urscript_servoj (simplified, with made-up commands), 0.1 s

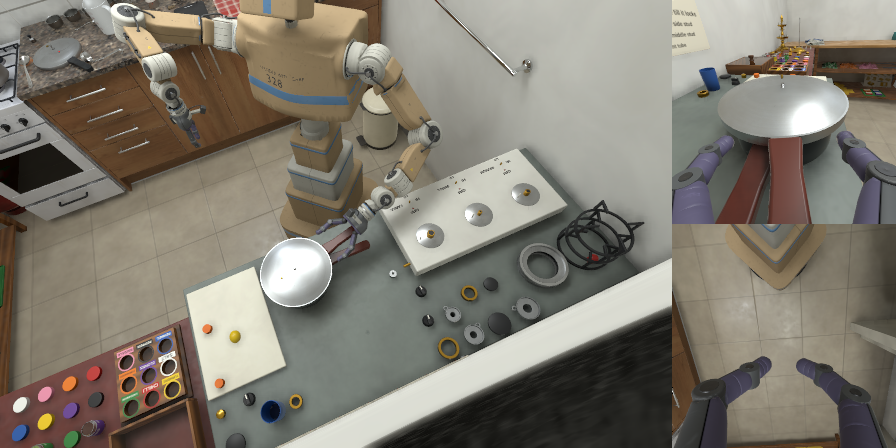R joints 128 46 -121 122 -74 19 123, 338 -312 1015, 0 0 -100, 78 62 0, 25, tips 0 -21 146, 0 20 147. L joints 8 47 -18 94 -22 1 134, 523 303 915, 81 -50 -31, -53 -85 0, 108, tips 0 63 147, 0 -61 148. Torso joints 527. Base. Camera 924 585 1970, -40 -25 -88, -38 92 -8
right: servoj([2.2289, 0.7972, -2.1172, 2.1224, -1.2880, 0.3322, 2.1515])
right: rq_move(205)
right: set_thumb([0.000, -0.021, 0.146])
right: set_index([0.000, 0.020, 0.147])
left: servoj([0.1465, 0.8143, -0.3065, 1.6422, -0.3899, 0.0182, 2.3312])
left: rq_move(37)
left: set_thumb([0.000, 0.063, 0.147])
left: set_index([0.000, -0.061, 0.148])
set_torso([0.527])
set_base([0.000, 0.000, 0.0000])

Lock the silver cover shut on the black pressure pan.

right: set_index([0.000, 0.020, 0.146])
left: servoj([0.1917, 0.9245, -0.2885, 1.6996, -0.5443, -0.0235, 2.4755])
left: rq_move(7)
left: set_thumb([0.000, 0.071, 0.146])
left: set_index([0.000, -0.069, 0.147])
